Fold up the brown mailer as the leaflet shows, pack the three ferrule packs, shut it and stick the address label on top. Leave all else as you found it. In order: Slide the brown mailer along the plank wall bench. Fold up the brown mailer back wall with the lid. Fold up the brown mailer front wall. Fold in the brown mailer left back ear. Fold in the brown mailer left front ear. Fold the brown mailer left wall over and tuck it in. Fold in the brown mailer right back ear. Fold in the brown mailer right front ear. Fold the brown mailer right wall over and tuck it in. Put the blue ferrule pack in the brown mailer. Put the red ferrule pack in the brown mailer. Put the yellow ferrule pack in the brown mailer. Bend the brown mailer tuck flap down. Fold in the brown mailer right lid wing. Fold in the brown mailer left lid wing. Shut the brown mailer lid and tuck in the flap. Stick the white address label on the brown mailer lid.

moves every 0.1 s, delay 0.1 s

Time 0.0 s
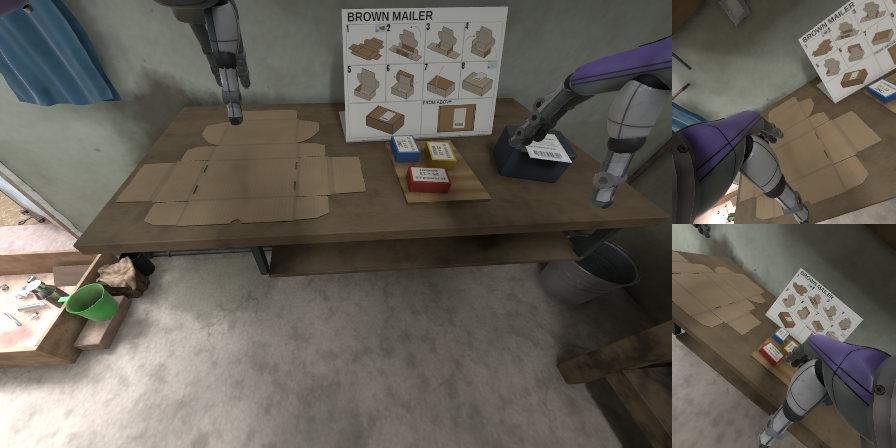C548 R563542312500600500480500598096t515488623i521606624m504606625r487607622e614485229 L467533337500600500520500402096t515512623i521394624m504394625r487393622e411510276

hold
R500497500e503502501 L500497500e502505503
R500490500e508503504 L500489499e506510507
R500481500e511501505 L500481499e509509509
R500475500501500500500e510498506 L500475500501500500500e512505509
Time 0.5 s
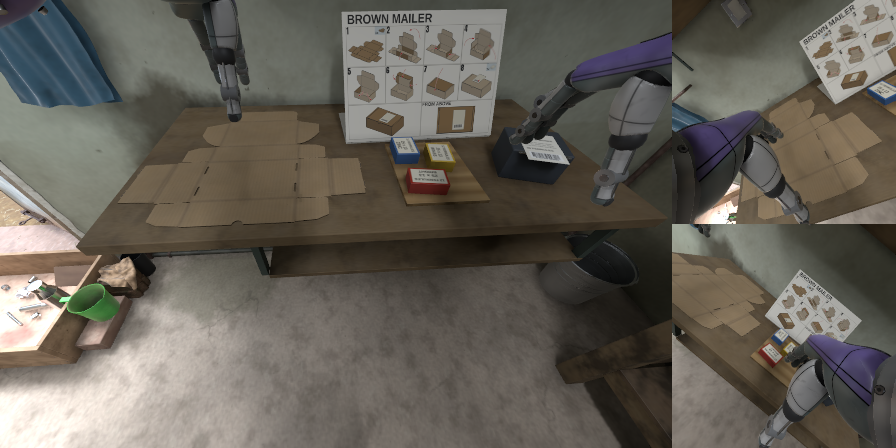C548 R562541312500600500480500598096t515488623i521606624m504606625r487607622e615488230 L467531337500600500520500402096t515512623i521394624m504394625r487393622e412514277

R500476500e508494505 L500476500e513501507
R500479500e507492506 L500479500e512498506
R500481500499500500500e506491507 L500481501e512497505
R500486500e506492507 L500486501e512501504
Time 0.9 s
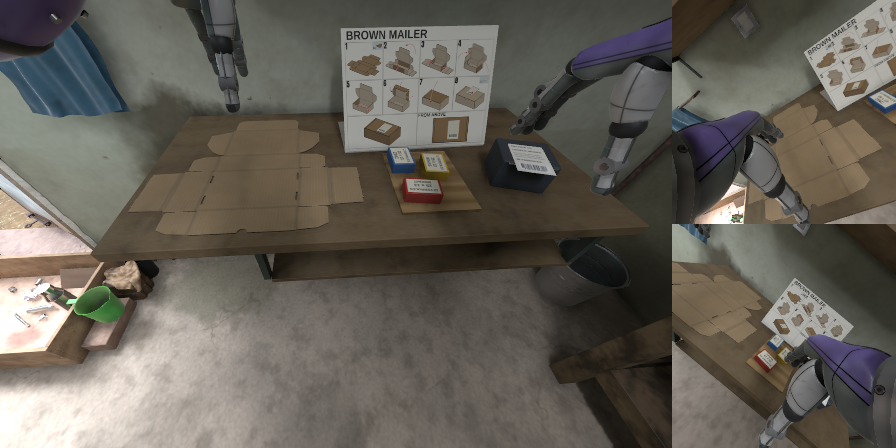C548 R562539314500600501480499598096t515488623i521606624m504606625r487607622e618494234 L467530339500600501520501402096t515512623i521394624m504394625r487393622e416523282

R500493501e506497507 L500494501499500500500e512507504
Re503501505 Le508508503
hold
L500500500
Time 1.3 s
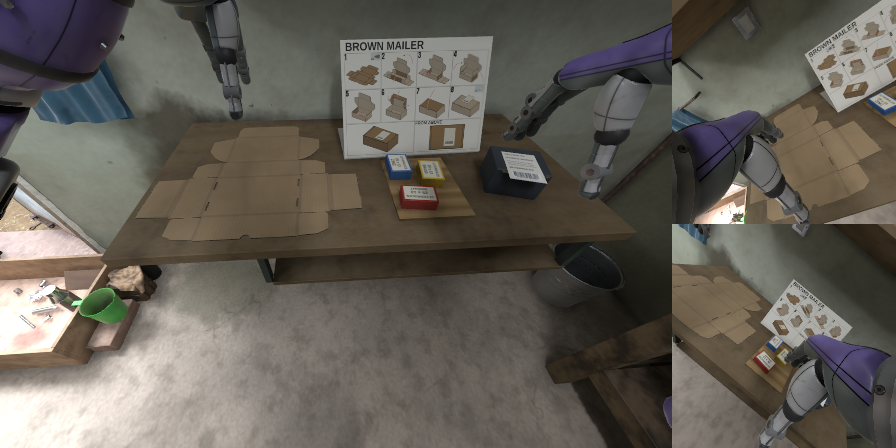C548 R562542315500600500480500598096t515488623i521606624m504606625r487607622e620498238 L467533340500600500520500402096t515512623i521394624m504394625r487393622e420530285

hold
hold
B501503498
B502509494
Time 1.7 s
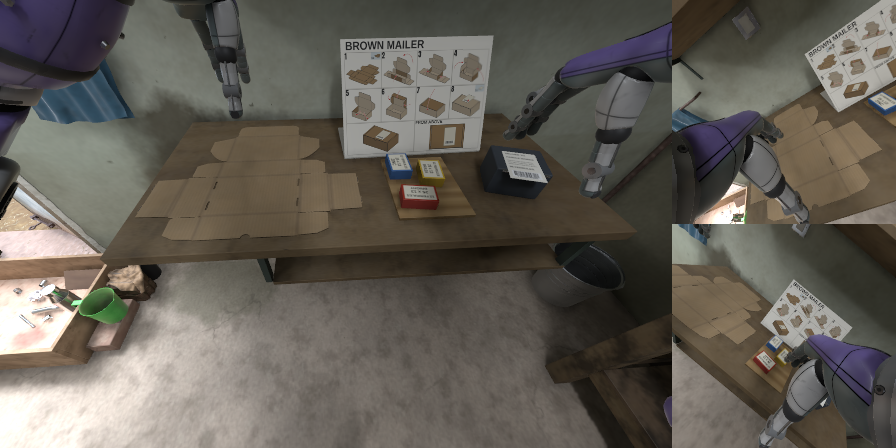C548 R562541315500600500480500598096t515488623i521606624m504606625r487607622e620498238 L467532340500600500520500402096t515512623i521394624m504394625r487393622e420530285

B504517490
B506524487
B507529483
B508532481
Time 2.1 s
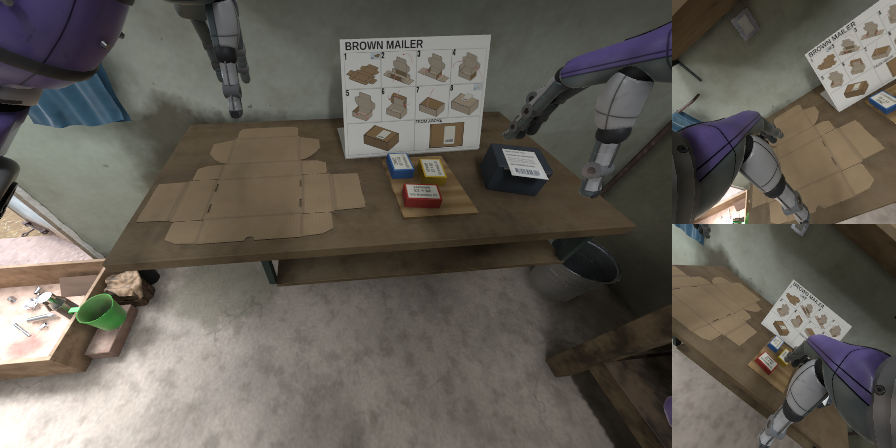C548 R562541315500600500480500598096t515488623i521606624m504606625r487607622e621498239 L467532340500600500520500402096t515512623i521394624m504394625r487393622e422530285

B508534480
B509534480
B508531482
B507528483
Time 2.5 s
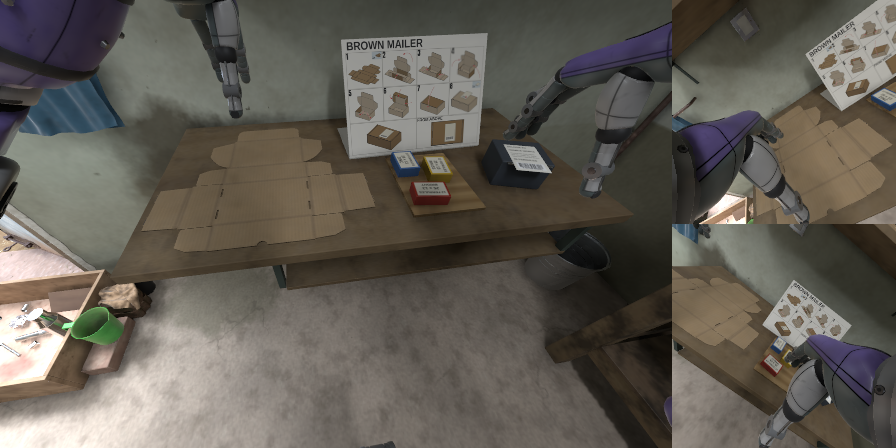C548 R562541315500600500480500598096t515488623i521606624m504606625r487607622e622498239 L467532340500600500520500402096t515512623i521394624m504394625r487393622e422530285

B506524485
B504518489
B503511494
hold
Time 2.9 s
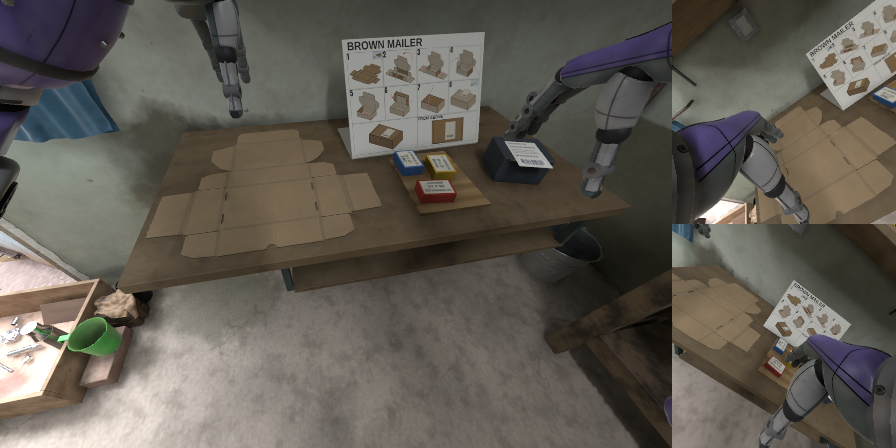C548 R562541315500600500480500598096t515488623i521606624m504606625r487607622e621498238 L467532340500600500520500402096t515512623i521394624m504394625r487393622e422530285

hold
hold
hold
hold
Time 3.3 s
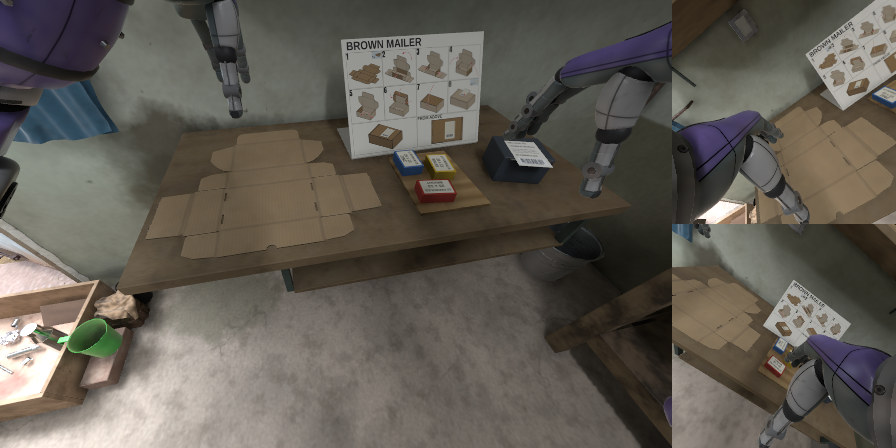C548 R562541315500600500480500598096t515488623i521606624m504606625r487607622e620498238 L467532340500600500520500402096t515512623i521394624m504394625r487393622e421530285

hold
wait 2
R500500501
R501499504501500501500
R502497510503500503500e504510504
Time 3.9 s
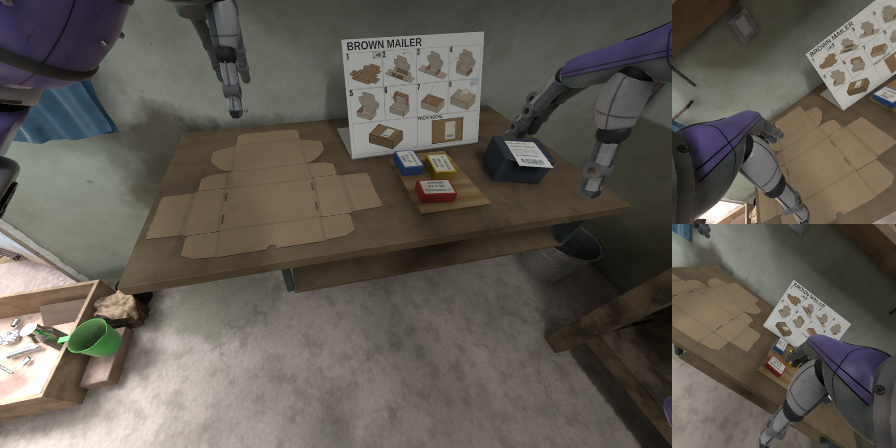C548 R562541316500600500480500598096t515488623i521606624m504606625r487607622e620498238 L467532340500600500520500402096t515512623i521394624m504394625r487393622e421530285

R504495516504500505500e506516507
R506494522506500506500e507520509
R508493528507500507500e507525513
R509494534508501508500e507531518
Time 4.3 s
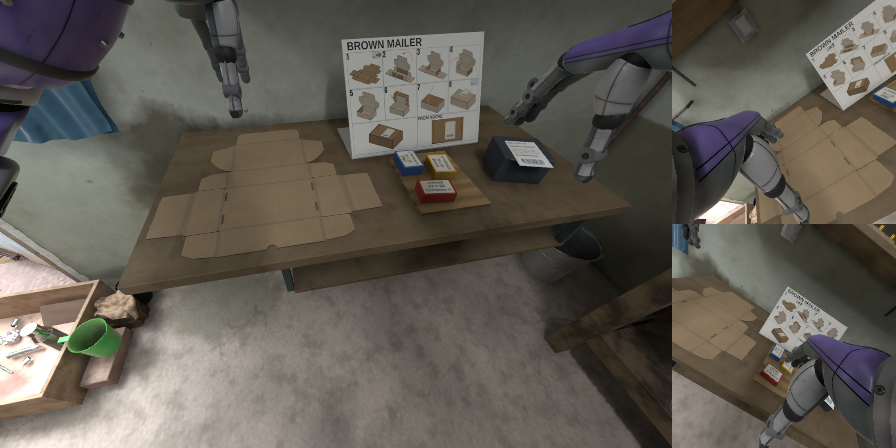C548 R563539324492599507480491598096t515488623i521606624m504606625r487607622e623506242 L467532340500600500520500402096t515512623i521394624m504394625r487393622e421530285

R511496539509501509500e506536521
R511498543509501509500e503537525
R510502546509501509500e500539529
R507507549508502509500e496543532
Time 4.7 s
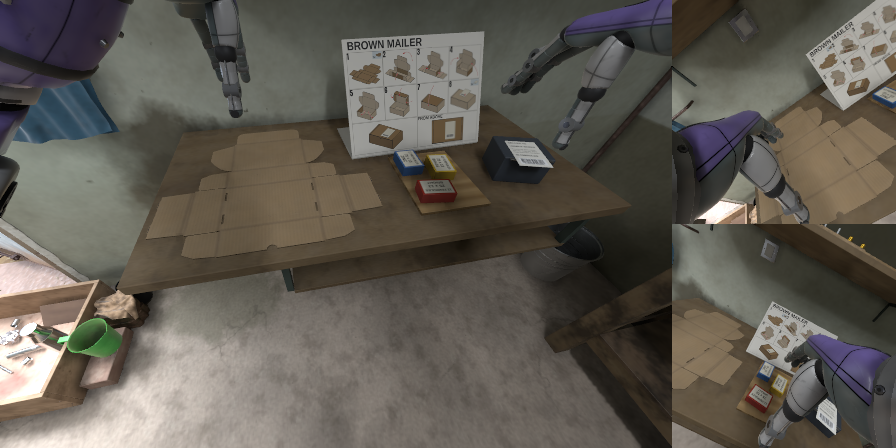C548 R567537339481596518483479596096t515488623i521606624m504606625r487607622e624518250 L467532340500600500520500402096t515512623i521394624m504394625r487393622e421530285

R503512552508502508500e490542537
R498517554507501507500e484540539
R490521554506500505500e478538541
R481525554505500503500
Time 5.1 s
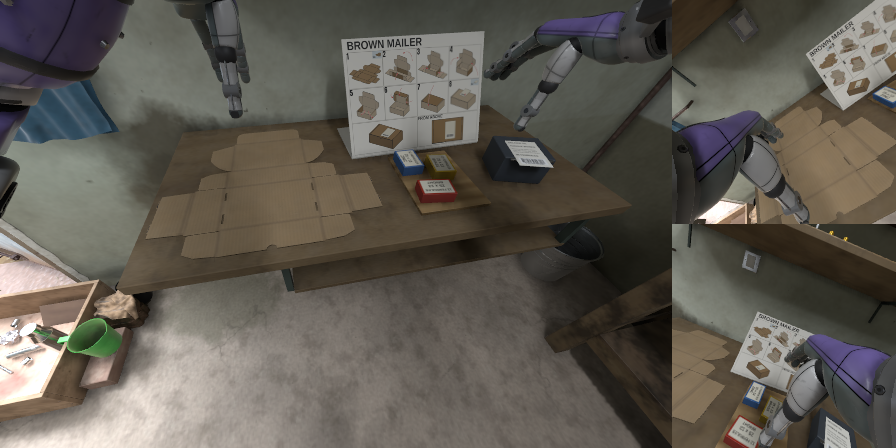C548 R568541360469591528488467594096t515488623i521606624m504606625r487607622e620536265 L467532340500600500520500402096t515512623i521394624m504394625r487393622e421530285

R472527552504499502500
R464528549504498500500
R454529546503497498500
R448526539503497496500
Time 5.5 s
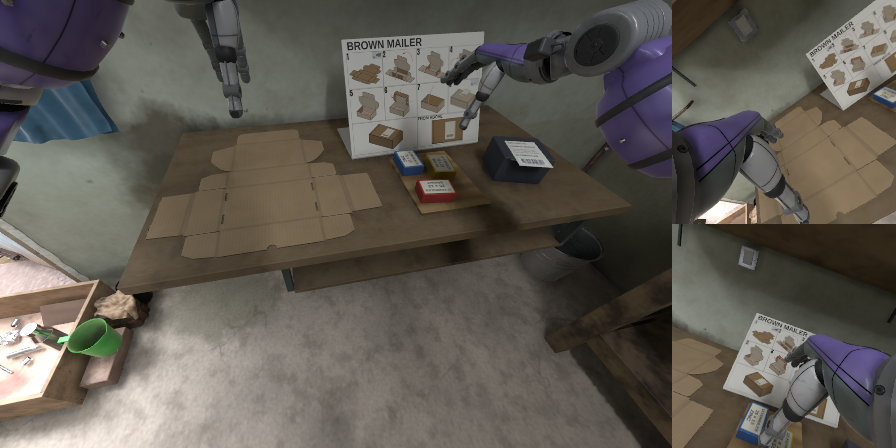C548 R556553383465588531487462592096t515488623i521606624m504606625r487607622e605550283 L467532340500600500520500402096t515512623i521394624m504394625r487393622e421530285

R443523534503496494500
R442519528503495493500
R441515523504494493500
R443512517504494492500
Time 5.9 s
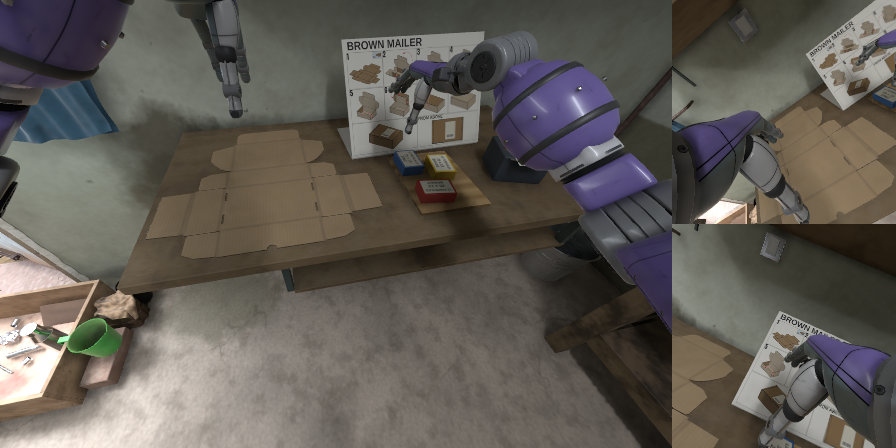C548 R533563397470590532478461589096t515488623i521606624m504606625r487607622e585555298 L467532340500600500520500402096t515512623i521394624m504394625r487393622e421530285

R446510512504494492500
R454506508504495493500
R460504506503496493500
R468502504503497494500
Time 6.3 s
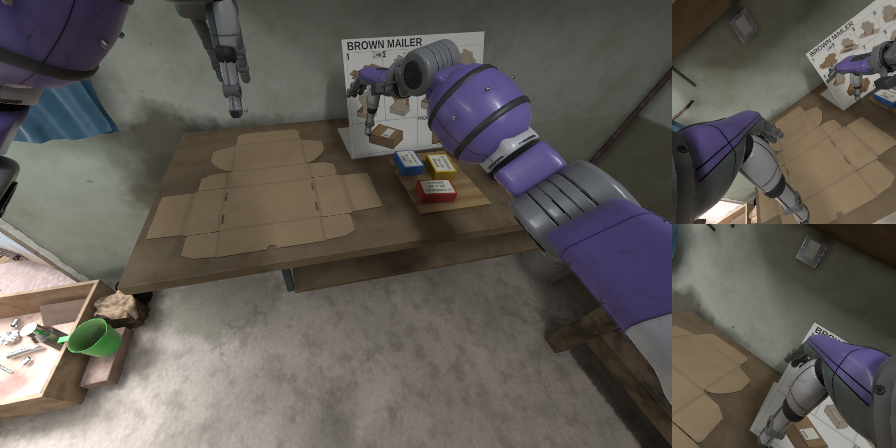C548 R511567403477591534465459585096t515488623i521606624m504606625r487607622e568554305 L467532340500600500520500402096t515512623i521394624m504394625r487393622e421530285

R476501502502497496500
R485501501502498497500
R493500500
hold
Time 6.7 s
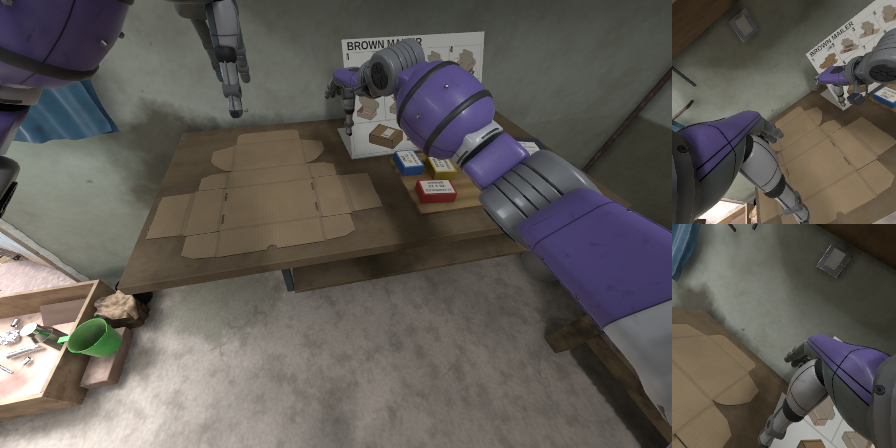C548 R500568404482591536459460582096t515488623i521606624m504606625r487607622e560552308 L467532340500600500520500402096t515512623i521394624m504394625r487393622e421530285

hold
R501501500 L497502502m500501500r500501500
R500505500t500506501i500494501m500494500r500494500 L483510511503499501500t500494501i500506501m500506500r500506500e482499491
R500509500t500511501i500489501m500488500r500488500 L468520521506497502500t500489501i500511501m500512500r500512500e467497482
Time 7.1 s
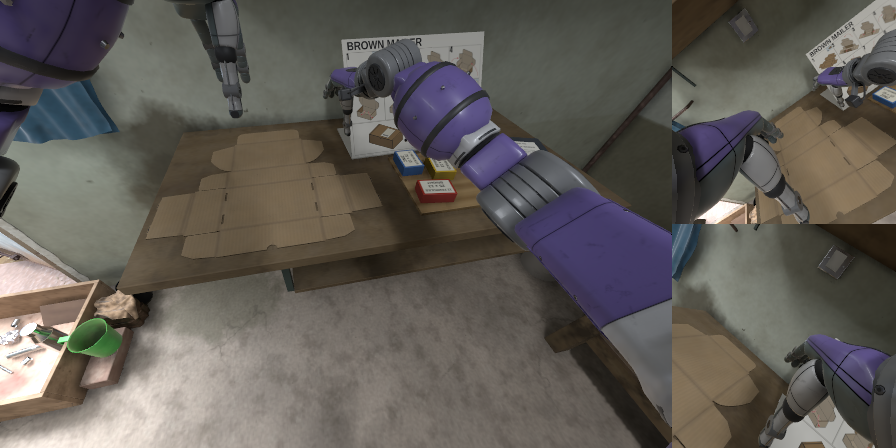C548 R500568404482591537459459582096t515488623i521606624m504606625r487607622e560553308 L466532340500600500520500402096t515512623i521394624m504394625r487393622e420530285

R499512500t500511501i500488501m500488500r500488500 L459524527507496502500t500488501i500512501m500512500r500512500e468504481
R500512500t500512500i500488500m500488500r500488500 L457525528508497502500t500487500i500512500m500512500r500512500e475513483
R500512500t500512500i500489500m500488500r500488500 L459526527508497502500t500488500i500511500m500512500r500512500
R501512500t500501500i500501500m500499500r500494500 L458526527508497502500t500496500i500501500m500501500r500506500
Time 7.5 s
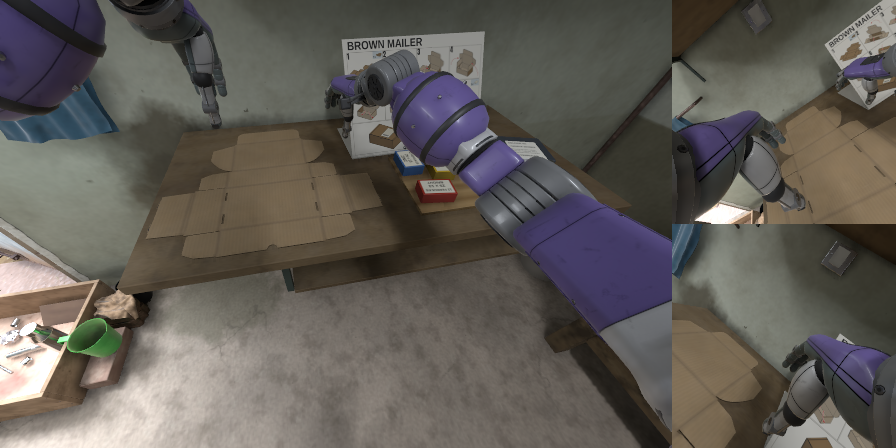C548 R500572404482591537459459582077t515501624i521592626m504593625r488593622e560555307 L451541351497600509524509403076t515498624i521408626m504408625r488407622e409532278

R500512500t500512500i500494500m500496500r500494500 L459526527508497502500t501483499i500509500m500505499r500506500
R500512500t500502500i500498500r500498500 L459525527508496502500t500496500i500504500m500504500
R500512500t500504500i500497500m500495500r500497500 L459525528508496502500t500488500i500507500
R500512500t500503500i500499500m500498500 L459525528508497503500t499504500i500500499
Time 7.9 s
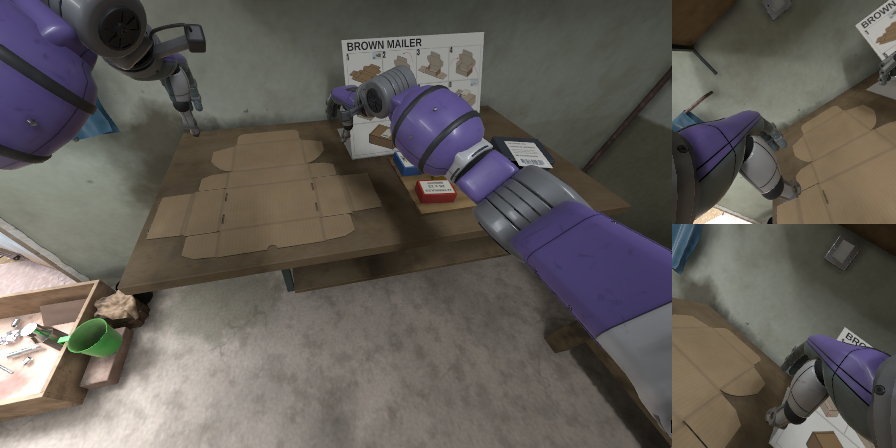C548 R500578404482591537459459582059t515511625i521584626m504586625r488584622e559558306 L431554364493598520529522407053t516485624i521418626m504416625r488417622e403541272

R500511500t501519498i500490499m500495499 L458526527508497503500i500499500
R500511500t500501500i500499500m500498500 L459525527508497502500
R500512500t500495500i500501500 L458525527508496502500t500503500
R500512500i500503500 L460528527508496502500
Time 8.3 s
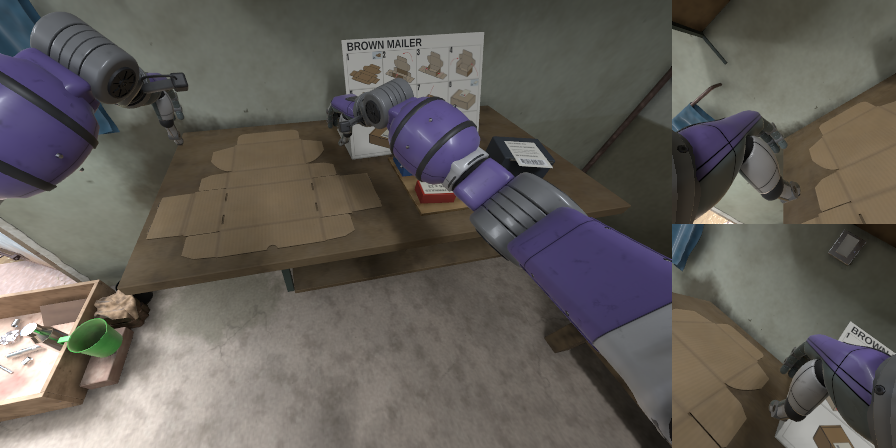C548 R500582404482591537459459582044t516521624i521579625m504582625r488583622e559559305 L416563374489595529531531410055t515488624i521418626m504417625r488417622e402545270

R500511500 L470533521507498502500
R500512500 L480540514505499502500
R500512500 L489549507503499501500
R500511500 L497549503
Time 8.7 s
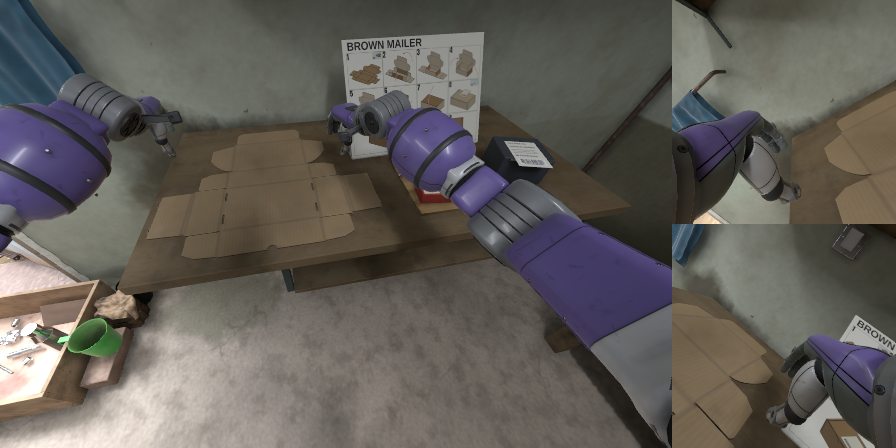C548 R500587404482591537459459582056t515511624i521582625m504582625r488583622e559561305 L402577383485592537533539414056t515489624i521417626m504417625r488417622e405551271

R500507500 L500534500
hold
L500500500
hold
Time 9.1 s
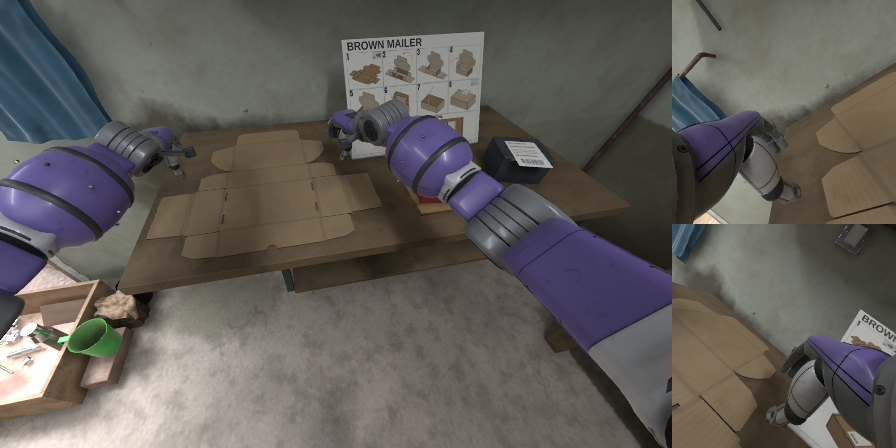C548 R500591404482591537459459582056t515511624i521582625m504582625r488583622e558562304 L401590384485591538534541415056t515489624i521417626m504417625r488417622e407557270

hold
hold
Le504508500
Le508514500
Le510514500
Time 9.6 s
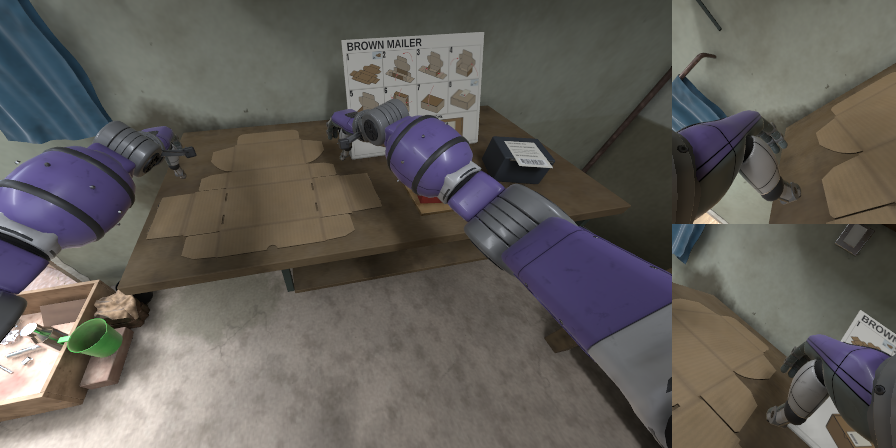C548 R500590404482591537459459582056t515511624i521582625m504582625r488583622e558562304 L401590384485591538534541415056t515489624i521417626m504417625r488417622e408559270

Le509511500
hold
hold
hold
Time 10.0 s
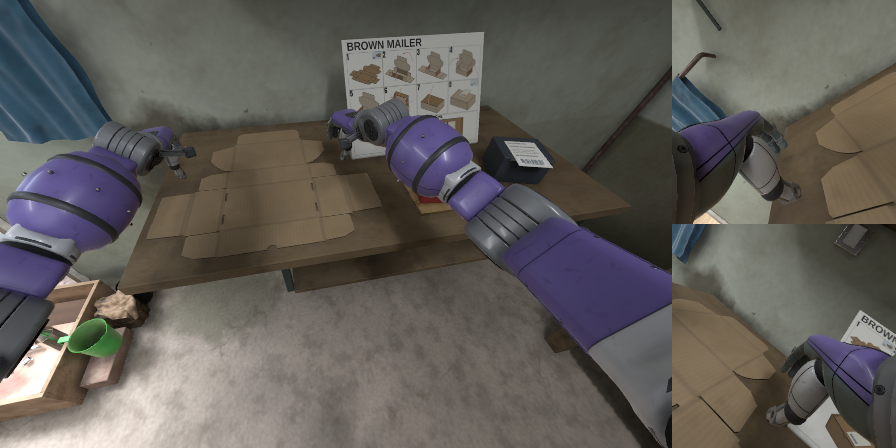C548 R500590404482591537459459582056t515511624i521582625m504582625r488583622e558562304 L401591384485591538534540415056t515489624i521417626m504417625r488417622e411563270

R499515500 L499514501
R499528500 L499528501
R500529500 L500528501
R501518500 L500517501
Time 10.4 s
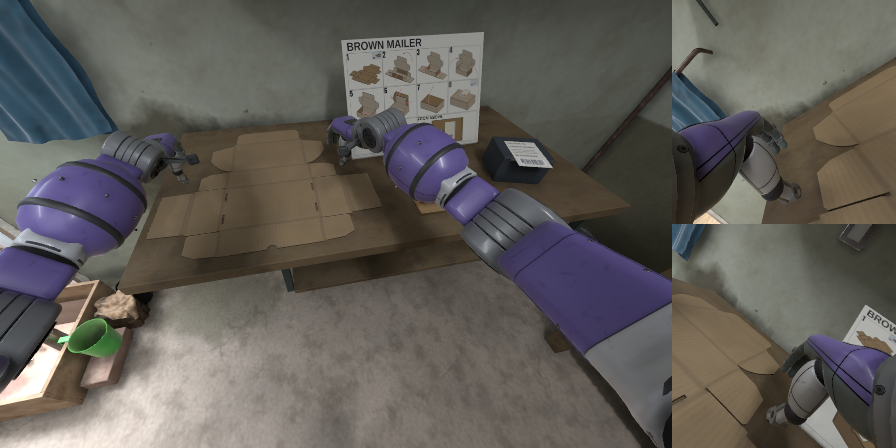C548 R500596404482591536459459582056t515511624i521582625m504582625r488583622e557564303 L401596384485591537534540415056t515489624i521417626m504417625r488417622e412565270

R500508499 L500508500
hold
Rt500498500
Rt500497500
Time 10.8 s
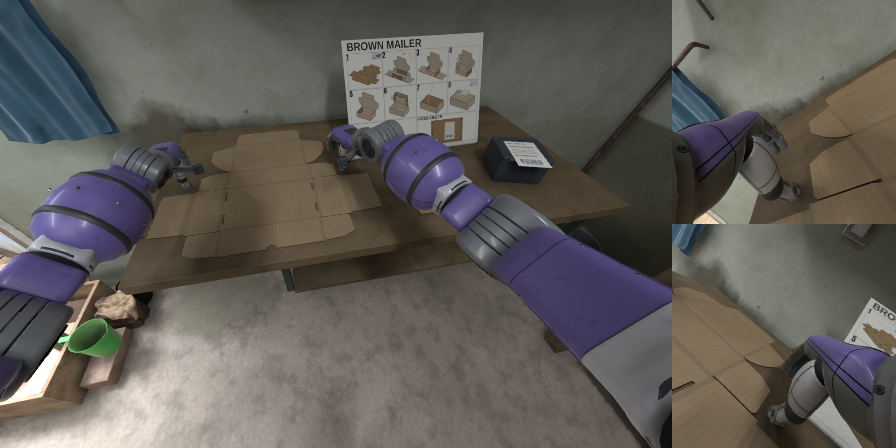C548 R500600404482591537459459582054t515513624i521582625m504582625r488583622e556565303 L401600385485591538534541415055t515487624i521417626m504417625r488417622e413566271

R499505500 L500505500
R497504496 L504504497t501503500
R495503491t501496501 L508502493
R495501485 L510501489t501506501
R497501480t503494501 L510500484t501506501
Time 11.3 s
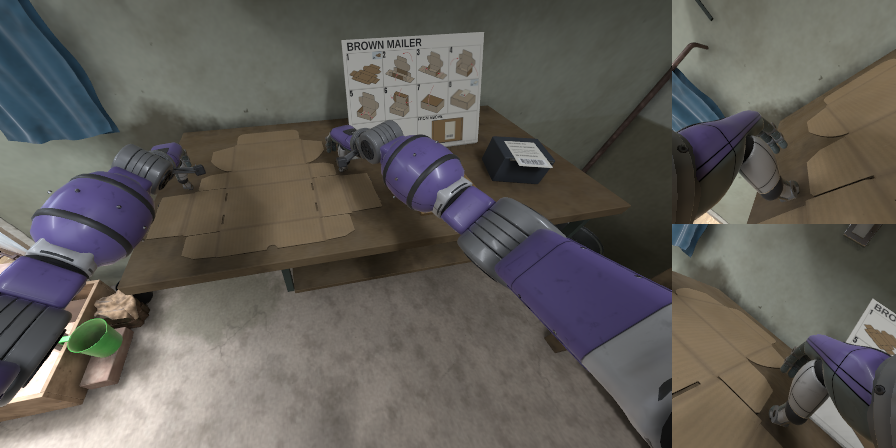C548 R499600403482591537459459582053t513515624i521582625m504582625r488583622e557567302 L403600383485591538534540415053t515485624i521417626m504417625r488417622e413567269

R502501472t502494500 L509500474t501506501
R505502465 L508501466
R507502461t503495500 L508501461t502505500e478511467
R507502460t504495500 L508502460
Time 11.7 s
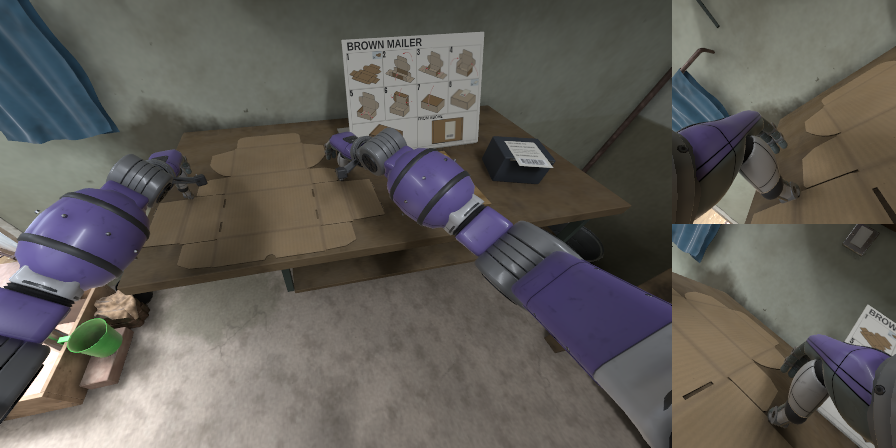C548 R500599390482591537459459581056t513511624i521582625m504582625r488583622e568575294 L407599371485591538534541415056t514488625i521417626m504417625r488417622e405574257

R507502460 L509502460t503504500
R507503460t504496500e525510479 L509502461t503505500
R507503460t504497500 L508502461
R507503462 L508502463t503504499
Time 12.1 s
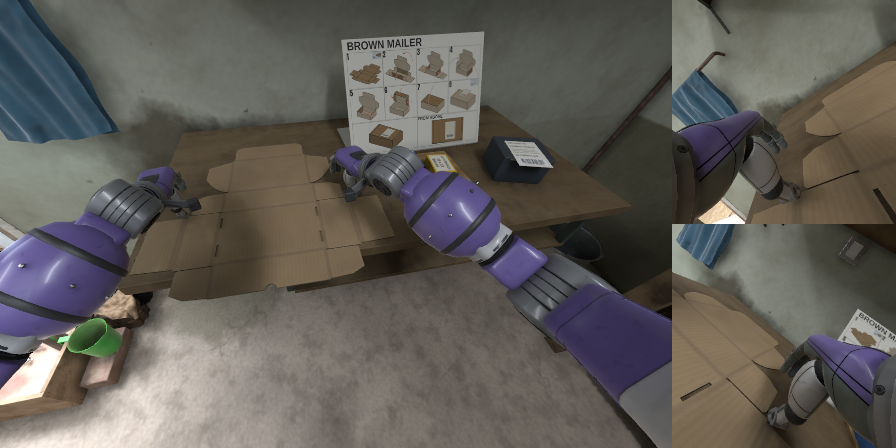C548 R503599375482591537459459581057t514510624i521582625m504582625r488583622e576579288 L410599357485591538534541415057t514489625i521417626m504417625r488417622e400576246

R505502471 L507502471
R503502481t505497500 L505502482t504504500
R501502490 L503502491t504504500
hold
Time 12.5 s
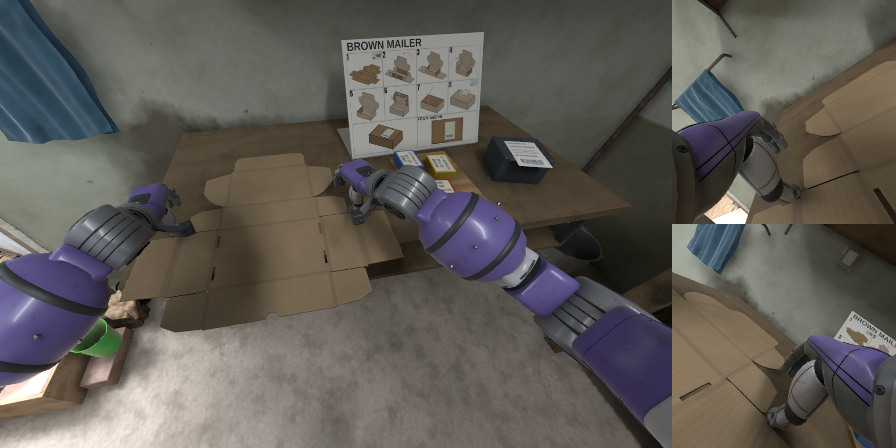C548 R505599363482591537459459581056t514511624i521582625m504582625r488583622e583582281 L412600344485591538534541415056t514488624i521417626m504417625r488417622e396576237

R499502499
L501501500
R499500499t505495500i500503500m500503500r500503500 L501499501
R498488499500499499500t505488500i500509500m500508500r500508500 L500487504500501498500e495492505
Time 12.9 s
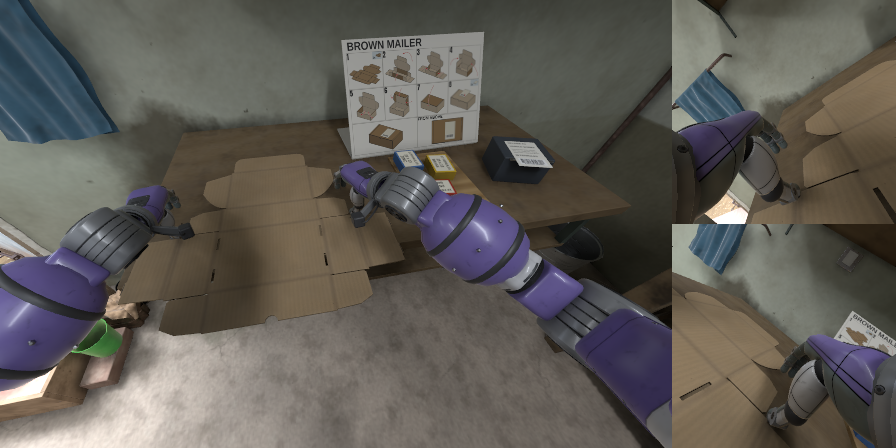C548 R505599362482591537459459581058t515510624i521582625m504583625r488583622e583582281 L412600344485591538533541415057t514490624i521417626m504417625r488417622e396576236

R496475497501496498500t506483500i500512500m500512500r500512500 L498475507500501495500t505503501e492487507
R496479489502490496500t501490500m500509500r500509500 L495478507501502490500t502499501
R496491480503486493500t497498500 L494490506501503485500t498497500
R495498477504484492500t496504500 L494497506501504484500t497496500
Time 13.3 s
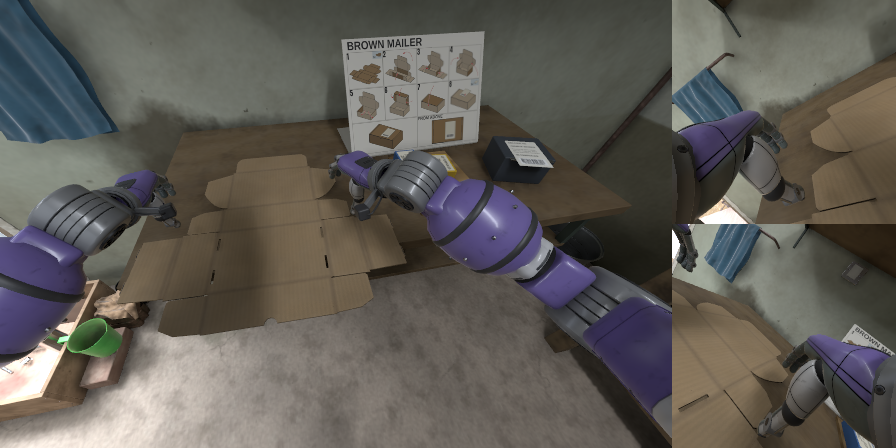C548 R504592359483591537449460576084t519495624i521594625m504594625r488594622e585578283 L412592346496592539535538414060t518492625i521417626m504417625r488417622e393572238

R495499476504484492500 L494498506501504483500
R495500475503484492500 L494498507501504482500
R495499475503483492500 L493498507502504483500
R495499477503484492500t499500500 L494498506502504484500
